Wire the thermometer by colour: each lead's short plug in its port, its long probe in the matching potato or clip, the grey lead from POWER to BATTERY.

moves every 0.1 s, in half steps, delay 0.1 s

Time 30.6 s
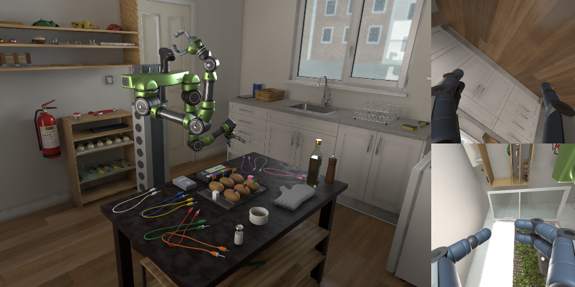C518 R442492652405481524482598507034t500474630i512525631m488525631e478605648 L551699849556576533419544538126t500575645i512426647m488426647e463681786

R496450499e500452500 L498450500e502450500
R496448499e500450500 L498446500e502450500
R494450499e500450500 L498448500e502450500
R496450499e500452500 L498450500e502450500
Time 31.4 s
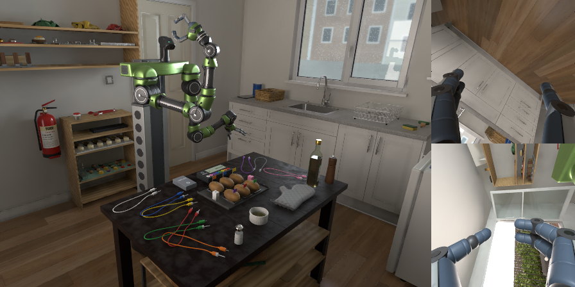C518 R442475652405481524482598507034t500474630i512525631m488525631e478588648 L551682849556576533419544538126t500575645i512426647m488426647e463664786

R496450501e500452500 L498450500e502450500
R496450499e500452500 L498450500e502450500
R496452499e500454500 L498450502e502450500
R494458499e498460500 L498458502e498450500
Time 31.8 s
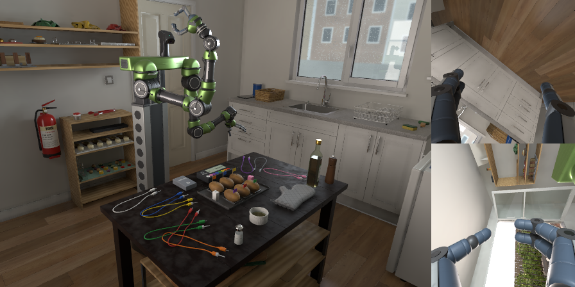C518 R442466652405481524482598507034t500474630i512525631m488525631e478579648 L551673849556576533419544538126t500575645i512426647m488426647e463655786

R494468499e498470502 L498466500e498456498
R496480499 L498478500e498470498
R496490499
hold
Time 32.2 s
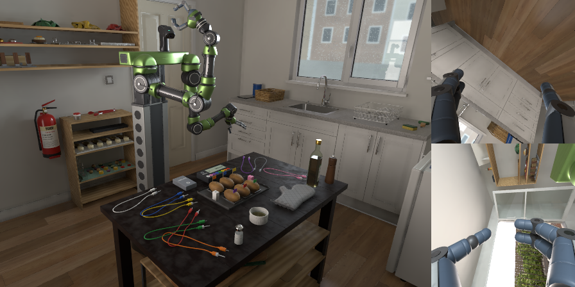C518 R442461652405481524482598507034t500474630i512525631m488525631e477573648 L551668849556576533419544538126t500575645i512426647m488426647e463647785

hold
B500500501
B502498508
B504494521
B507491536
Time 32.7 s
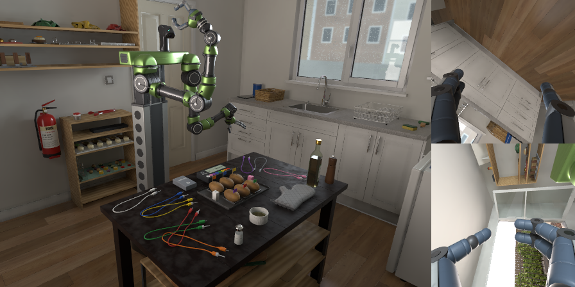C518 R444461652404481522482598506034t500474630i512525631m488525631e478573648 L550668851556576534418544537126t500575645i512426647m488426647e462647785

B510488549
B513485559
B515483566
B516483571
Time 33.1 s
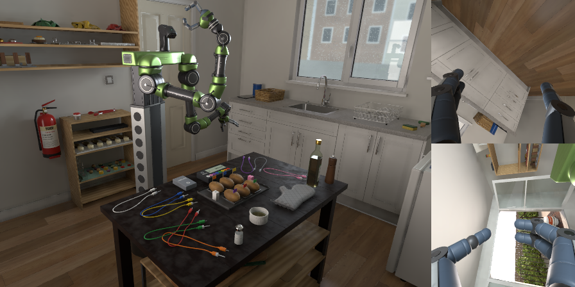C518 R459461651402481507481598504034t500474630i512525631m488525631e492573652 L533668864550576542413544524126t500575645i512426647m488426647e457647786

B516482574
B515482573
L496498499 B514483569
B513485563
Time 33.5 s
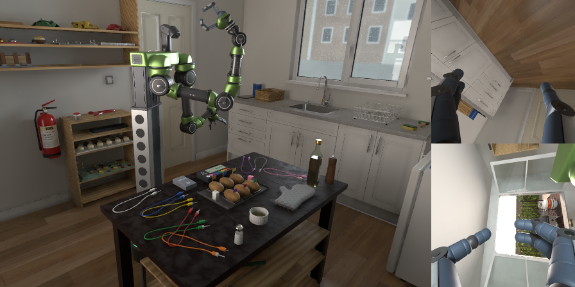C518 R480461654403481486481598500034t500474630i512525631m488525631e512573662 L506668878540576552410544505126t500575645i512426647m488426647e449647785

B512487553
B509490541
B506493528
B503497514
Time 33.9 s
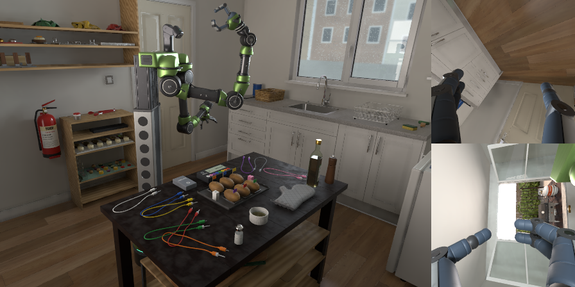C518 R495461659406481471481598497034t500474630i512525631m488525631e527573674 L486668884531576557411544491126t500575645i512426647m488426647e443647784

hold
hold
hold
hold
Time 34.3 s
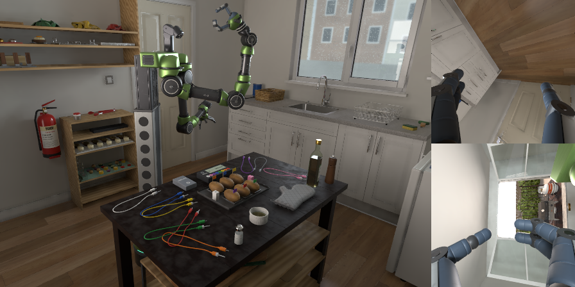C518 R495461660406481470481598496034t500474630i512525631m488525631e528573674 L485668885531576558411544490126t500575645i512426647m488426647e443647784

hold
R502508502498496508500
R502518511495492515500
R508532522490486527500
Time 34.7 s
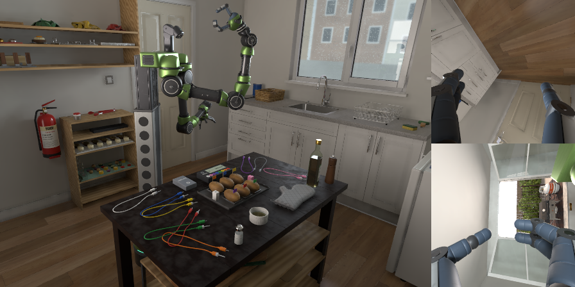C518 R496461660407479469479598496034t500474630i512525631m488525631e528574675 L485668885531576558411544490126t500575645i512426647m488426647e443647784

R512544529489482532500
R518558532488480538500
R519566535486482538500
R519574535486482540500
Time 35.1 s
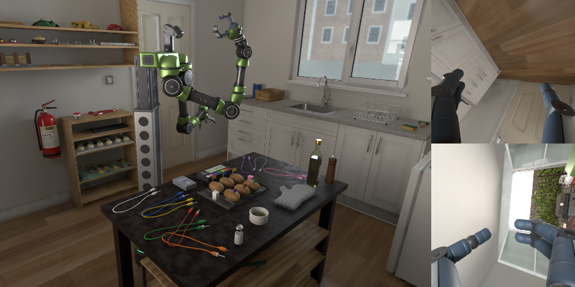C518 R499469665417459462461591486034t500474630i512525631m488525631e522589680 L485668885531576558411544490126t500575645i512426647m488426647e443647784

R519578535486484540500
R519582535486484540500
R521584537484484540500
R521588537484484538500
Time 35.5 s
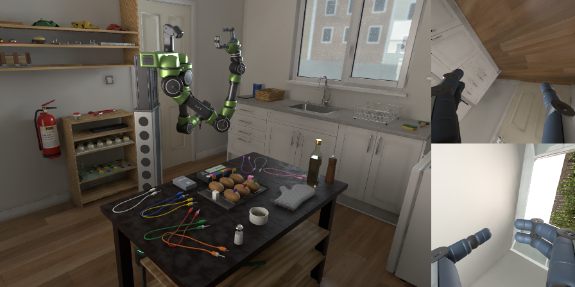C518 R503482672434436459442577473034t500474630i512525631m488525631e508611684 L485668885531576558411544490126t500575645i512426647m488426647e443647784

R523590537484484540500
R523590537486486540500
R523590537484488540500
R521592537484488540500
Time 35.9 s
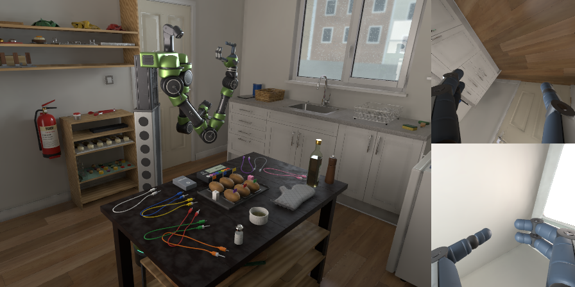C518 R509498679456419461429558460034t500474630i512525631m488525631e488630683 L485668885531576558411544490126t500575645i512426647m488426647e443647784

R521594537484488540500
R523594537484488540500
R523594537482488539500
R523596537482490539500
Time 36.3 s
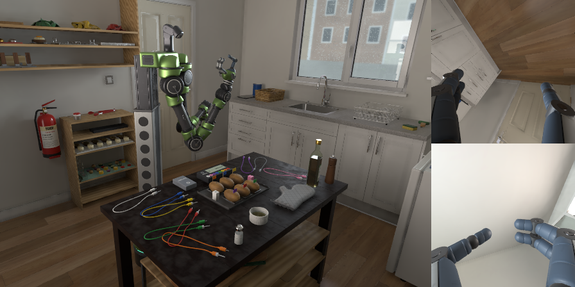C518 R514514687480407468421534450034t500474630i512525631m488525631e467641678 L485668885531576558411544490126t500575645i512426647m488426647e443647784

R523596537480490539500
R522598539480490539500
R524598540480490539500
R525596538477488540500
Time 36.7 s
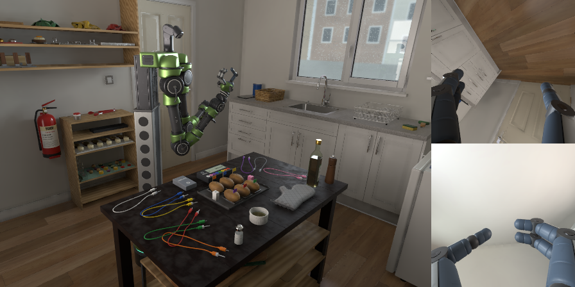C518 R519531694505402480419508442034t500474630i512525631m488525631e446647671 L485668885531576558411544490126t500575645i512426647m488426647e443647784

R525596538477488540500
R523594537478488538500
R523594537478488538500
R521592537478488538500
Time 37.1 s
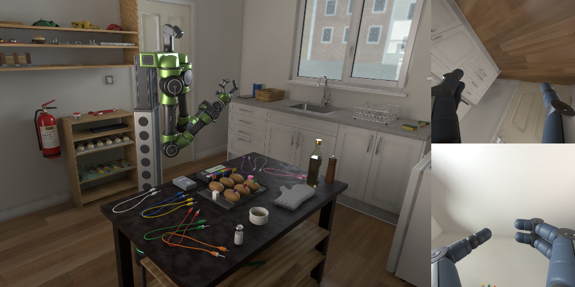C518 R524548701530405494425481437034t500474630i512525631m488525631e431647665 L485668885531576558411544490126t500575645i512426647m488426647e443647784

R519590537476488538500
R519588535476486536500
R517586534478484536500
R517586534478484536500
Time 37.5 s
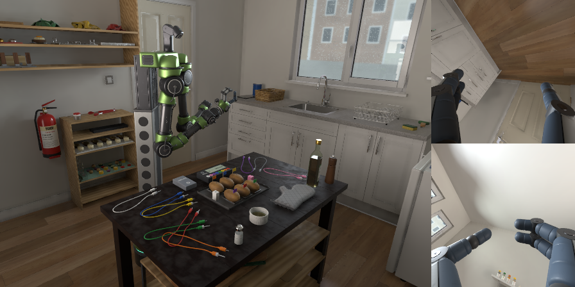C518 R529565708550414510437456436034t500474630i512525631m488525631e421646660 L485668885531576558411544490126t500575645i512426647m488426647e443647784

R517584534478484538500
R518584532478484538500
R518584530478484538500
R518584530478484536500
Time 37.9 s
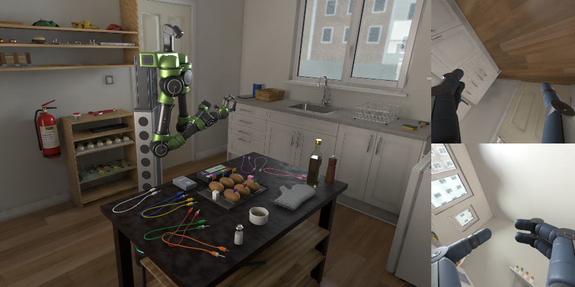C518 R532580715566430526456435438034t500474630i512525631m488525631e416645658 L485668885531576558411544490126t500575645i512426647m488426647e443647784

R518584532478482536500
R518586532478482536500
R520586533478482538500
R520588533478482538500
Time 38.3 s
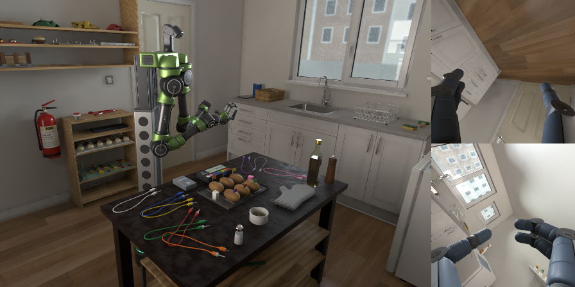C518 R536596721576450542478420445034t500474630i512525631m488525631e416645659 L485668885531576558411544490126t500575645i512426647m488426647e443647784

R520586533478480536500
R520588533478480536500
R522588533478480536500
R522590533480480537500
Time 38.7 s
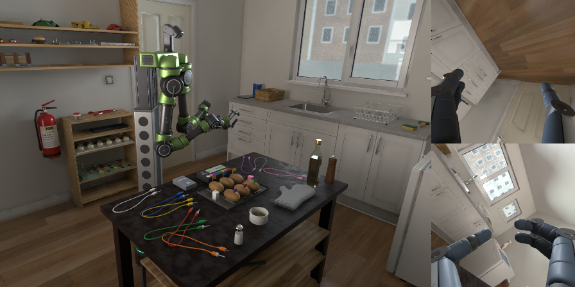C518 R540612728579474556503411455034t500474630i512525631m488525631e422646662 L485668885531576558411544490126t500575645i512426647m488426647e443647784

R520590533480478537500
R518588532480478537500
R518588530480478537500
R520588531482478537500
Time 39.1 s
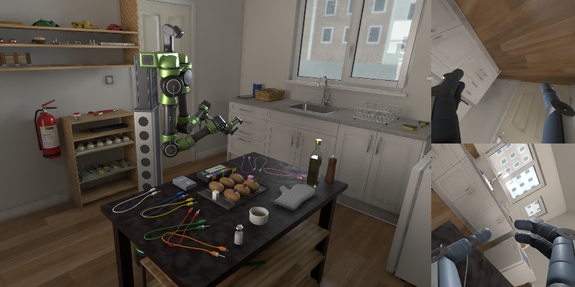C518 R544629734574499567528410468034t500474630i512525631m488525631e431647665 L485668885531576558411544490126t500575645i512426647m488426647e443647784

R520588531482478537500
R518586530482478537500
R517584528482478537500
R517582528484478538500
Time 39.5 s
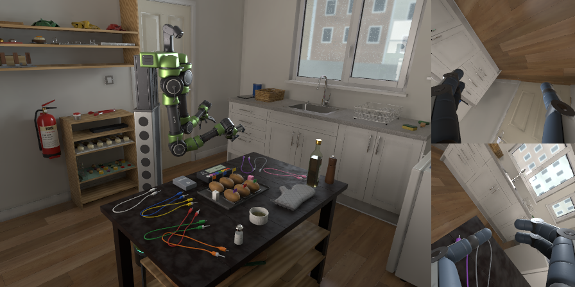C518 R548647741560525576553417485034t500474630i512525631m488525631e446647670 L485668885531576558411544490126t500575645i512426647m488426647e443647784

R517582528484478540500
R517582526484480540500
R515580526486480540500
R516578524486482540500
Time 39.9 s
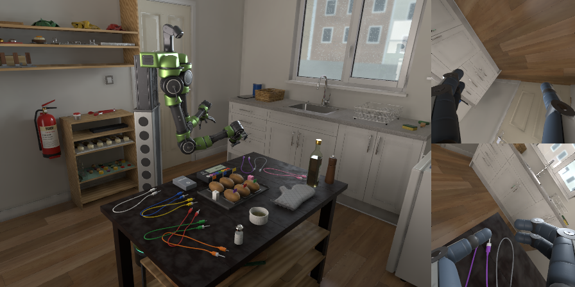C518 R550661745544542579570429498034t500474630i512525631m488525631e456645674 L485668885531576558411544490126t500575645i512426647m488426647e443647784

R516578522485484542500
R514576521485486542500
R512572519483488541500
R509560514484492536500
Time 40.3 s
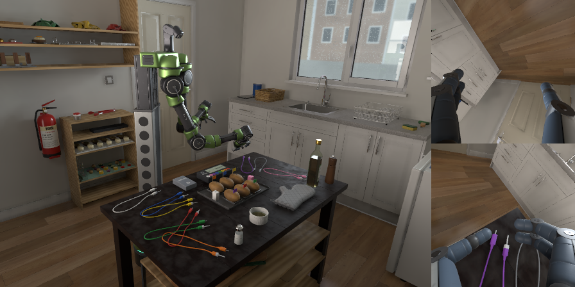C518 R553675750524557578585449511034t500474630i512525631m488525631e471640679 L485668885531576558411544490126t500575645i512426647m488426647e443647784

R506544509488494528500
R501526504492496519500
hold
R498502500
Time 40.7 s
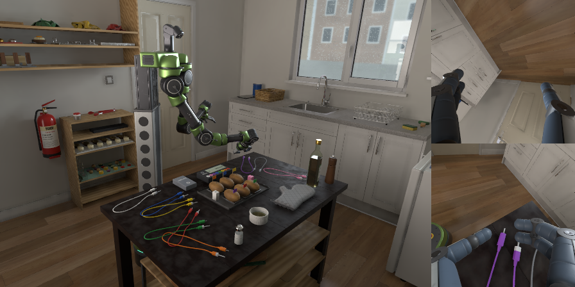C518 R554683751511565575592465517034t500474630i512525631m488525631e482634683 L485668885531576558411544490126t500575645i512426647m488426647e443647784

hold
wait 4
R500496500
hold
hold
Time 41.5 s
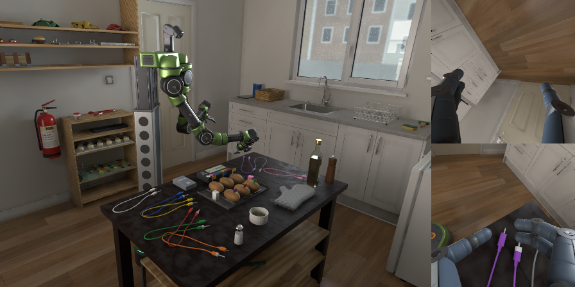C518 R554683752510566575592465518034t500474630i512525631m488525631e483633684 L485668885531576558411544490126t500575645i512426647m488426647e443647784

hold
R503510495500502500500t500504500i500495500m500495500
R506520491500504498500t500505500
R510528490500506498500t500505500i500494500m500494500
R508530489500506500500t500501499i500499499m500499499
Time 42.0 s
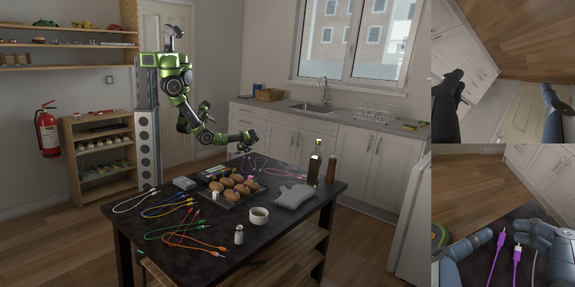C518 R555684751511566574592465517028t500477630i512522631m488522631e483633684 L485668885531576558411544490126t500575645i512426647m488426647e443647784

R507532493t500506497i500495498m500495498
R503532495500502500500t500502500i500498500m500498500
R501522496t500505498i500496499m500496499
Rt500509495i500492497m500492497
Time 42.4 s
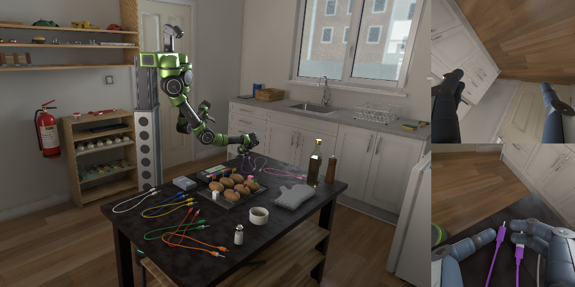C518 R556690750513566574593465514019t500481628i512518630m488518630e485632684 L485668885531576558411544490126t500575645i512426647m488426647e443647784

Rt500499501i500501500m500501500
hold
hold
R498500500i500502501m500502501
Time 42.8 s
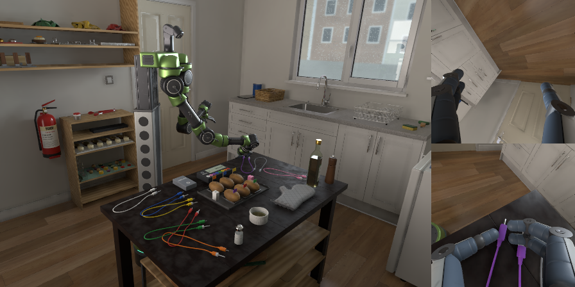C518 R556692750513566574593465514016t500483628i512516629m488516629e485632684 L485668885531576558411544490126t500575645i512426647m488426647e443647784

R500504500
R500506500
R498506498
R498506498
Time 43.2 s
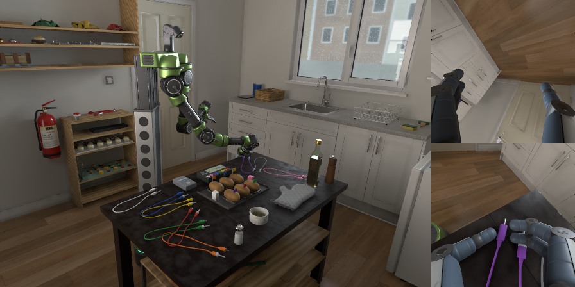C518 R557692750513566574593465514020t500481629i512518630m488518630e485632684 L485668885531576558411544490126t500575645i512426647m488426647e443647784

R498506498
R498506500
R498498498
Rt500499501
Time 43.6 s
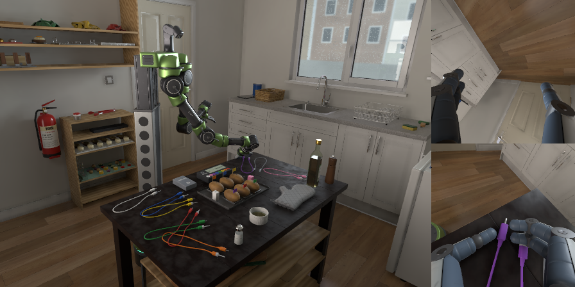C518 R556693750513566574593465514019t500481629i512518630m488518630e486631684 L485668885531576558411544490126t500575645i512426647m488426647e443647784

hold
Rt500499501
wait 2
R498500500
R498502500t500499501
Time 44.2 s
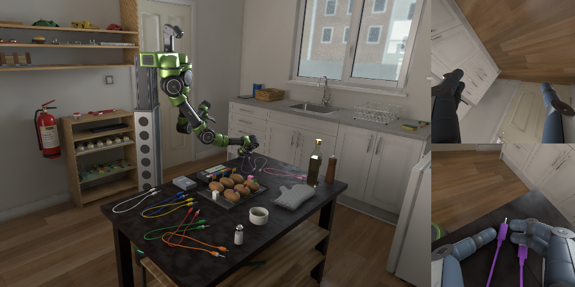C518 R557693750513566574593465514020t500481629i512518630m488518630e485631684 L485668885531576558411544490126t500575645i512426647m488426647e443647784

hold
R498502500
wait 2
R496500499
Rt500503501i500496500m500496500
Rt500504500i500495500m500495500
R496502499t500505500
R498502500502500498500t500505500i500495500m500495500
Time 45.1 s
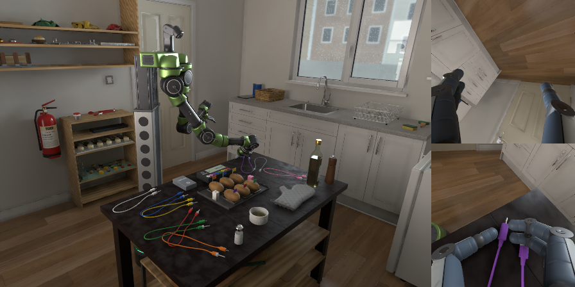C518 R556693750513566574593465514014t500484630i512515630m488515630e485632684 L485668885531576558411544490126t500575645i512426647m488426647e443647784

R498502498t500505500i500495500m500495500
Rt500505500i500495500m500495500
R498500498500500500500t500499500i500495500m500501500
Ri500495500m500501500
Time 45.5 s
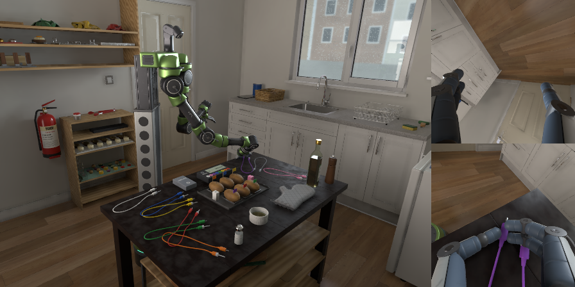C518 R556694750514565575592465514005t500489630i512510630m488512631e485632684 L485668885531576558411544490126t500575645i512426647m488426647e443647784

Rt500501499i500498500m500499499
Rt500510495i500496497m500492497
Rt500517488i500491493m500486493
Rt500520484i500486490m500481489
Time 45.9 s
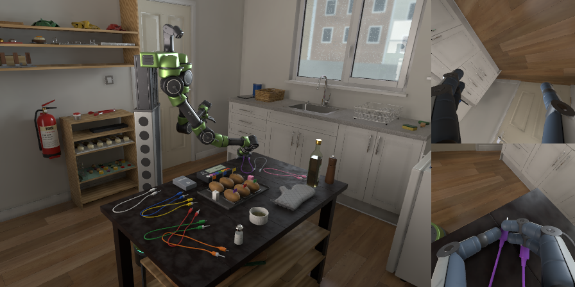C518 R556694750514565574593465514002t500490629i512506630m488512631e485632684 L485668885531576558411544490126t500575645i512426647m488426647e443647784

Rt500517486i500489492m500480488
Rt500516488i500492495m500479487
hold
Rt500515489
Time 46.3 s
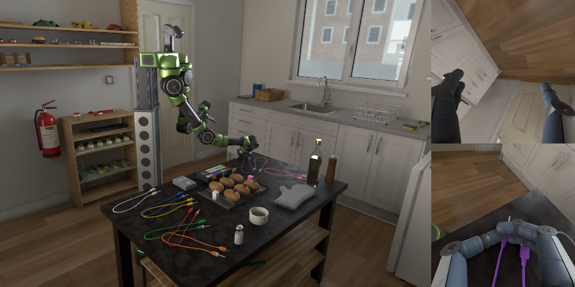C518 R556694750514565574593465514000t500494626i512499626m488513631e485632684 L485668885531576558411544490126t500575645i512426647m488426647e443647784

hold
R498498500
R498486500503500496500
R498472500506498491500
R496454497507498485500t500512492i500495497m500481488
R493442493508498483500t500509496i500498499m500483491
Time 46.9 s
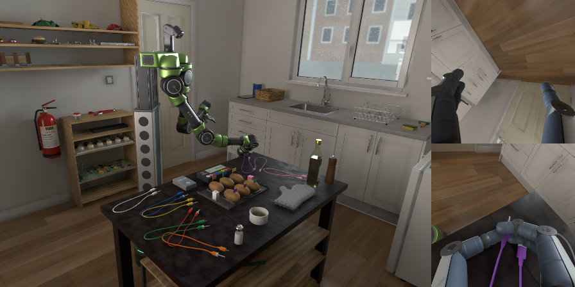C518 R556691750515564576591462514000t500494626i512499626m488513631e484633683 L485668885531576558411544490126t500575645i512426647m488426647e443647784

R486432481505510485500t500505498i500501500m500486492
R476432467504522489500t500505499i500501501m500487493
R469444453501532496500t500507496i500499499m500485491
R466460446499538504500t500510494i500496497m500484490
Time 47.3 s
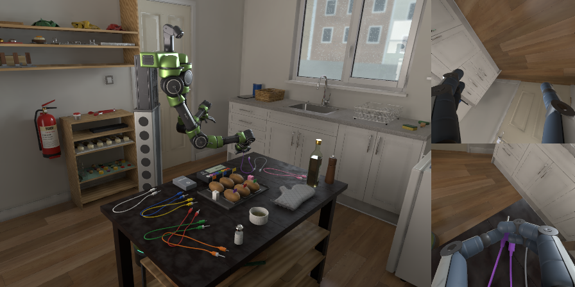C518 R554680747526560576588454506000t500493628i512501627m488513631e475638680 L485668885531576558411544490126t500575645i512426647m488426647e443647784

R464474446498540510500t500512492i500495496m500482488
R466484446497542514500t500514490i500493495m500481487
R468492446496542518500t500513491i500494496
R468496448498540520500t500509495i500497498m500483489
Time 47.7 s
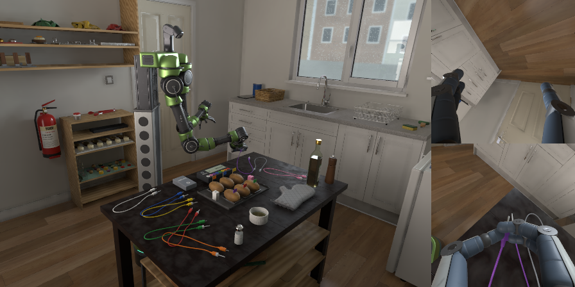C518 R549676737540563566590459485000t500494627i512500627m488513631e461644674 L485668885531576558411544490126t500575645i512426647m488426647e443647784

R468498448498540522500t500505498i500500499m500486491
R470498449498540522500t500504499i500501500
R472496449499540522500
R471496451499538522500
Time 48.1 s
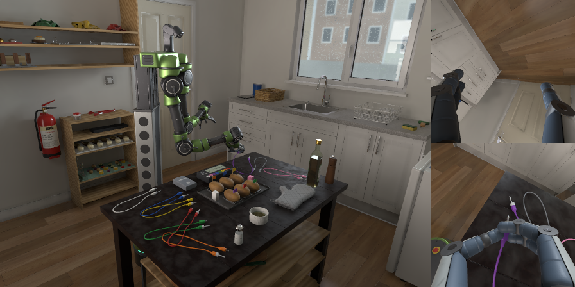C518 R544675728546570554588470463000t500493628i512501627m488513631e452646671 L485668885531576558411544490126t500575645i512426647m488426647e443647784

R471498451499538522500
R471498451499538524500
R471498451501538525500
R471498451501538525500
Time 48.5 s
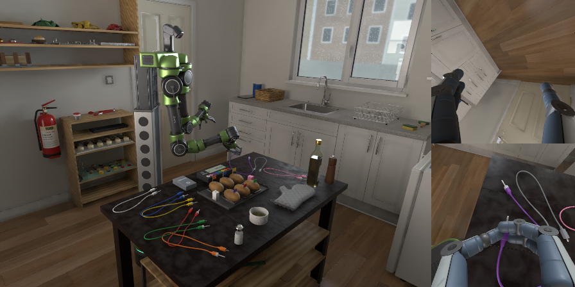C518 R539675719547577543581482443000t500493628i512501627m488513631e445647669 L485668885531576558411544490126t500575645i512426647m488426647e443647784

R471498451503538525500
R471498453503536525500
R473496454503536525500
R473498454503536527500
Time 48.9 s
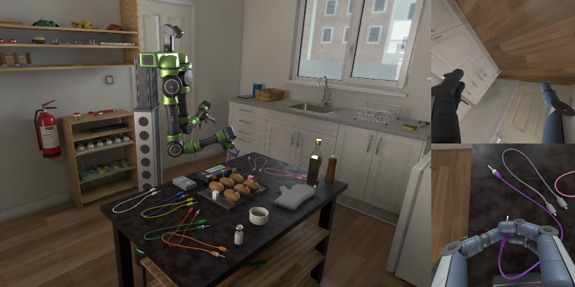C518 R534675710543584534567495426000t500493628i512501627m488513631e439647667 L485668885531576558411544490126t500575645i512426647m488426647e443647784

R475498454503538527500
R473498454505538527500
R472498456505538526500
R474498456505536526500
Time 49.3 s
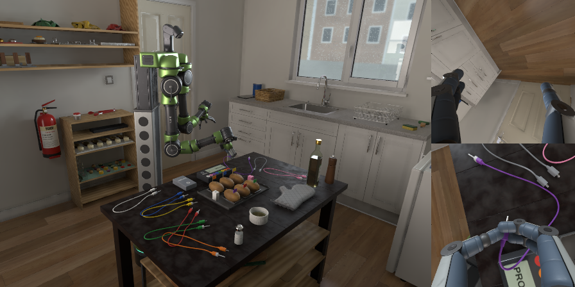C518 R530675702536590527549506413000t500493628i512501627m488513631e435647667 L485668885531576558411544490126t500575645i512426647m488426647e443647784

R474498456505536526500
R474500456505536526500
R474500456505536526500
R476498458507536526500
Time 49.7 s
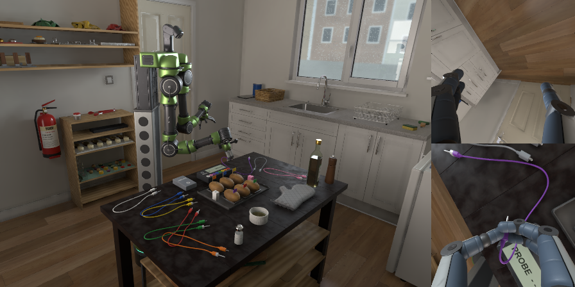C518 R525675694527594523527515405000t500493628i512501627m488513631e432647667 L485668885531576558411544490126t500575645i512426647m488426647e443647784

R474498458507536526500
R474500458507538526500
R474500460507538526500
R476498460509536526500
